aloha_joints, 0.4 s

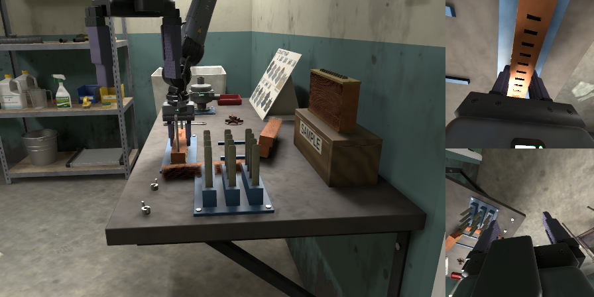R joints 16 -8 -32 86 7 -104 25, 463 2 315, 0 0 -100, 0 -100 0, 94. L joints 14 56 -109 87 1 -30 -120, 40 365 35, -2 1 -100, -64 -77 0, 39. Torso joints 759. Base. Camera 903 -254 374, -69 64 -33, 68 73 -2
[0.243, 0.980, -1.903, 1.521, 0.018, -0.531, -2.086, 0.42, 0.277, -0.138, -0.552, 1.501, 0.130, -1.810, 0.441, 1.00, 0.759, 0.000, 0.000, 0.000]

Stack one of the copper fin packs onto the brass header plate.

[0.243, 0.978, -1.903, 1.518, 0.015, -0.531, -2.083, 0.53, 0.277, -0.138, -0.552, 1.501, 0.130, -1.811, 0.440, 1.00, 0.759, 0.000, 0.000, 0.000]
